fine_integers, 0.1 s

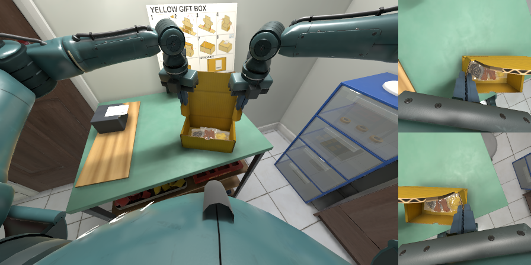R 512 -97 934, 21 5 -98, 21 -98 0, 2. L 523 105 934, 20 -5 -98, -27 -96 -1, 2. Base. Head 6 47. Camera 109 8 1216, 68 7 -73, 10 -100 0
51210,-9745,93399,-30827,-3329,-3291,173,52259,10543,93367,30736,-4258,3146,174,0,0,0,998,8217

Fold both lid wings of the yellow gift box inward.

50317,-8558,93081,-31147,457,-4290,0,51372,9404,92946,31119,-615,4309,0,15,4,0,995,8217
